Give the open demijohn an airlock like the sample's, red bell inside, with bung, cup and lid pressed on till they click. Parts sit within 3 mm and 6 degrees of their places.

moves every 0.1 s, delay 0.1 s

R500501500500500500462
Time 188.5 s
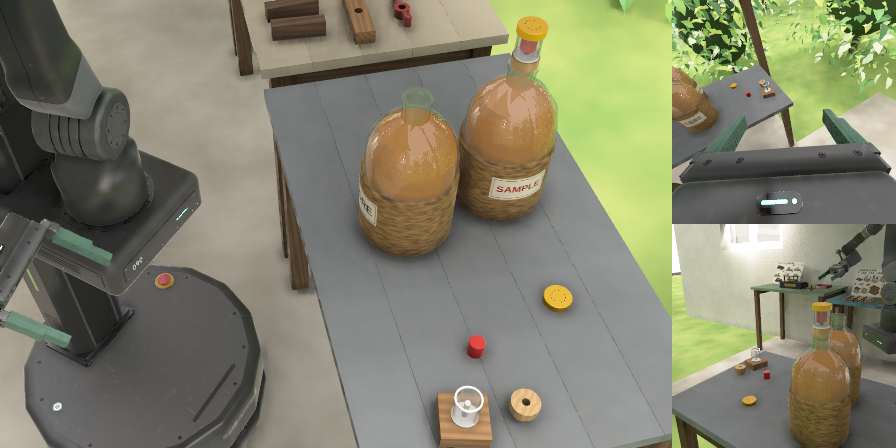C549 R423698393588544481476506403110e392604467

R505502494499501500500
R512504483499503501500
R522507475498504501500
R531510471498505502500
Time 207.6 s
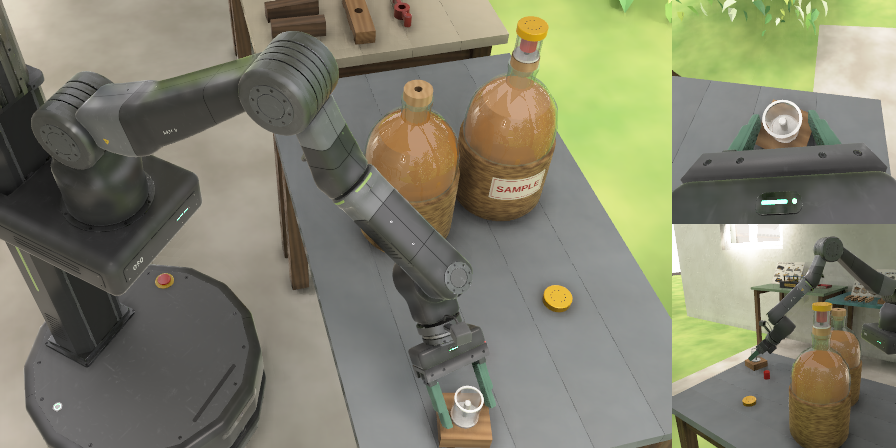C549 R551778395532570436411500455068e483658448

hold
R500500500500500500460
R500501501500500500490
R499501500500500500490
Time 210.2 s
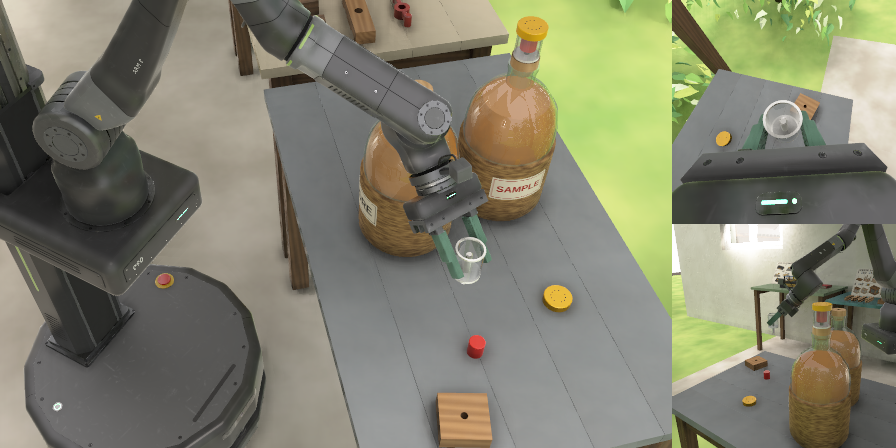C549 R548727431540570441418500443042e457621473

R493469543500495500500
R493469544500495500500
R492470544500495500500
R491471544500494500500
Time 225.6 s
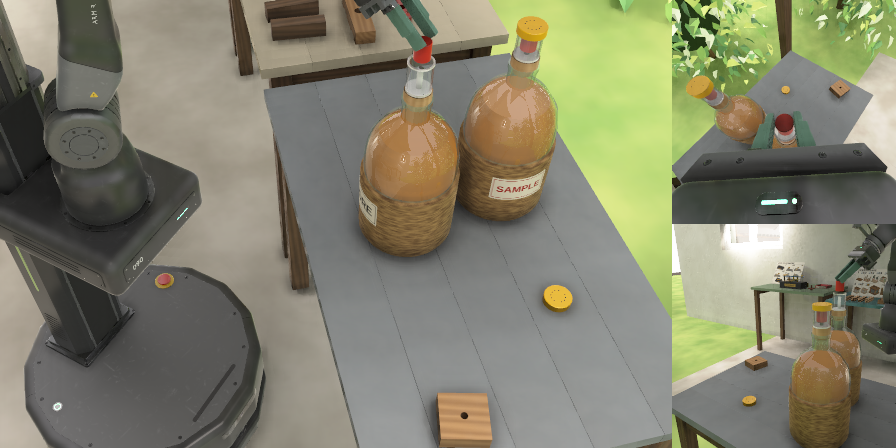C549 R533682502560569460444500417026e418604494

R499511500
R499513499
R500514499
R500511500
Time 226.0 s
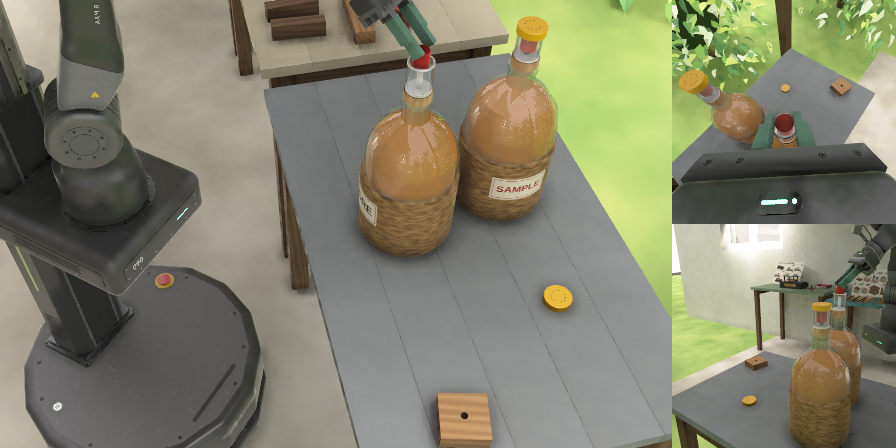C549 R533687502560569460444500417026e420605494

R499508500
R499504500
hold
hold
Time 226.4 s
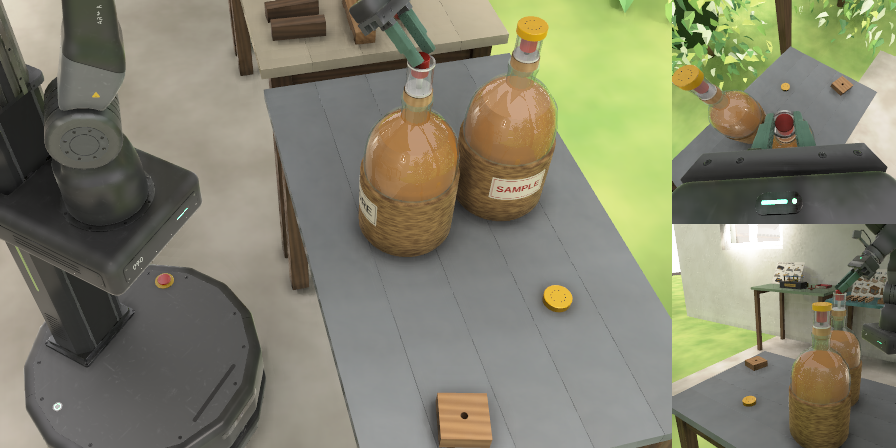C549 R533689502560569460444500417026e421605495

R500501500500500500525
hold
hold
hold
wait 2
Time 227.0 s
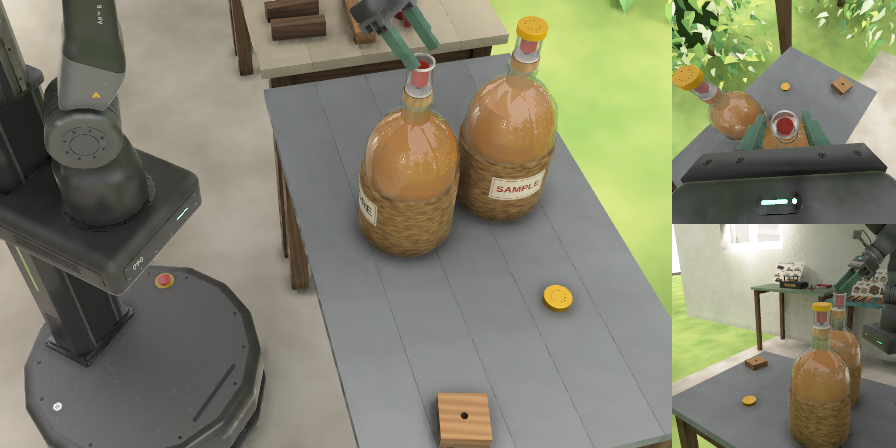C549 R533690502560569460444500417051e421605495

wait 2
R503491496500500500522
R509484492500501500500
R519487483501503501500
R529497476501504502500
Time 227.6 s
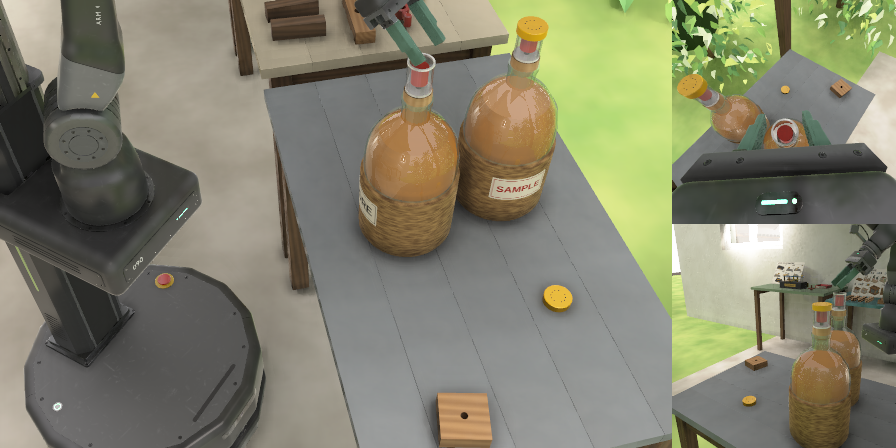C549 R536685500559569459443500418051e421605494

R536507470501503501500
R537515469501503501500
R536520469501503501500
R536524470501503501500
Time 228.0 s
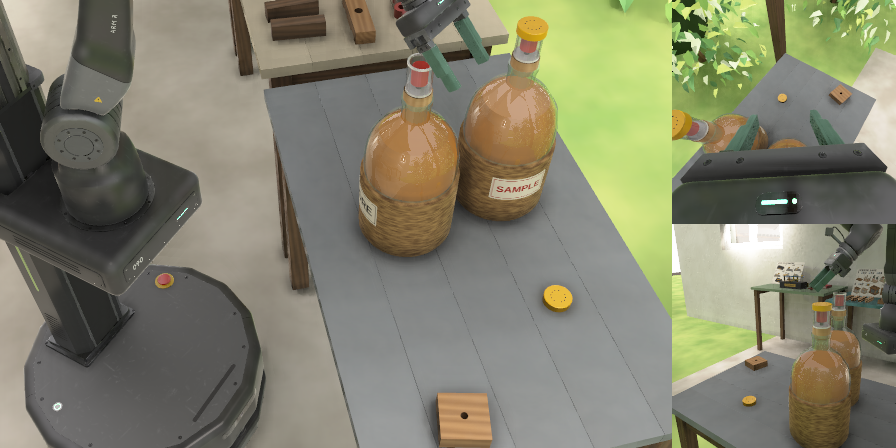C549 R551689488555572457439500421073e433608492

R535527471
R533531474500501500500
R531534477501501500500
R529537479501500501500
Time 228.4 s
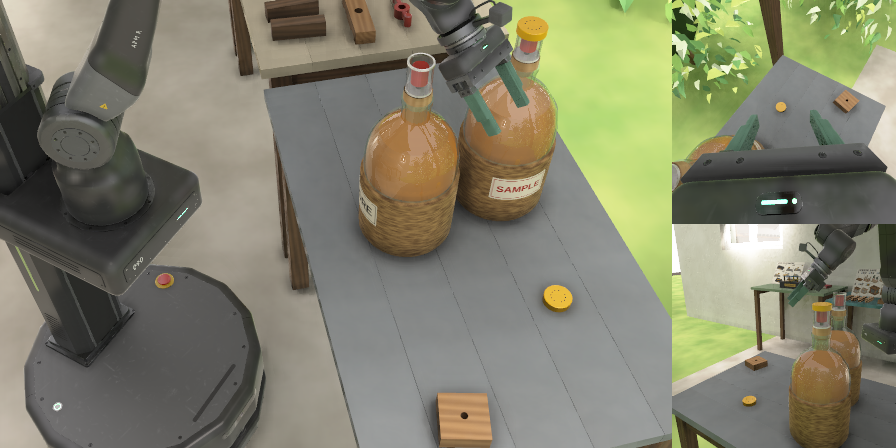C549 R566701476553573457437500422073e450616489

R527540481
R524543483
R522545485501499500500
R520546487501499501500
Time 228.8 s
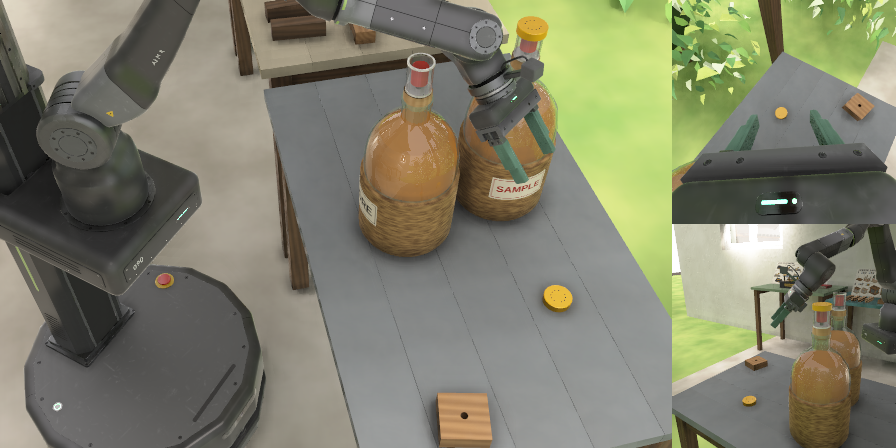C549 R576716469552574457437499422073e465626485

R518547490501498501500
R516549491
R514550493501498500500
R514550495501497500500
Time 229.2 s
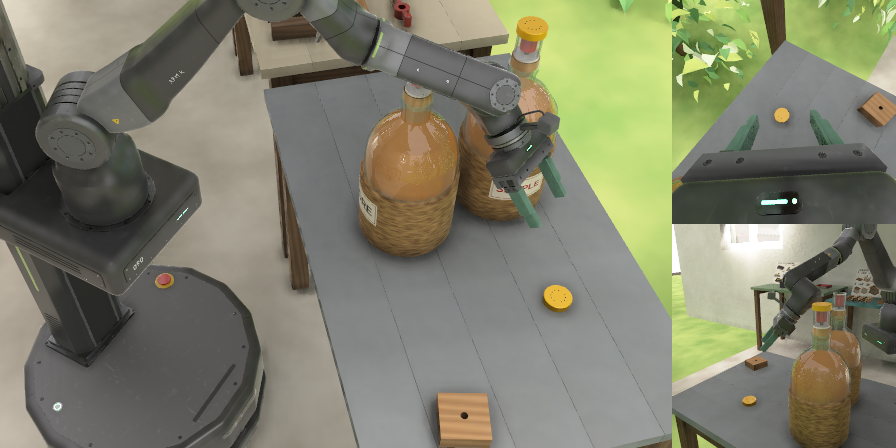C549 R585738463552576460439500421073e478638481

R512551496501496500500
R511551496500497500500
R510550496500497501500
R510547496
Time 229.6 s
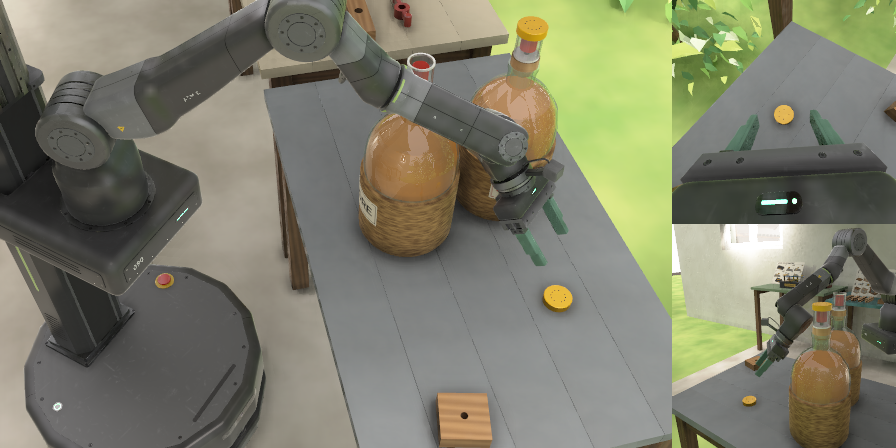C549 R590758462553576462442500418073e488652478

R509540495500498500500
R508531495
R504517497
hold
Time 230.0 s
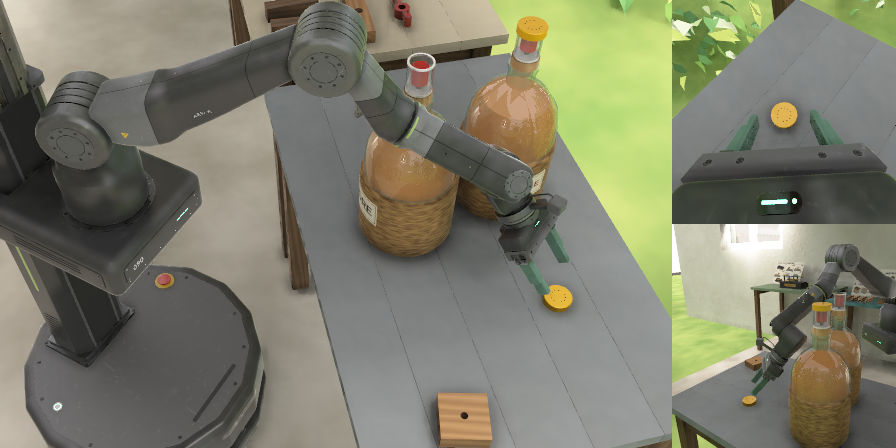C549 R595776459553577464444499417073e495666476

hold
R499500500
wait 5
R503510498
R508521495
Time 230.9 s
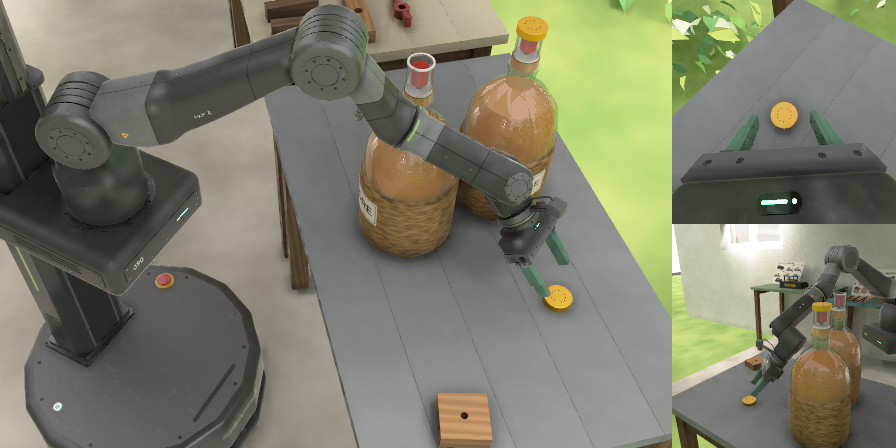C549 R595776459553577464444499417073e496667476

R509525493
R507521494
R505515496
R503510497
